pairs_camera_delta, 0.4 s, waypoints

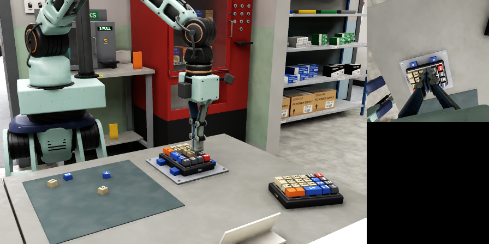R 36 57 966, -1 96 28, 53 25 -81, 0. Camera 385, 0 -96 -28

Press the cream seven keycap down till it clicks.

position x=-1 y=-10 z=-4 grip=+22
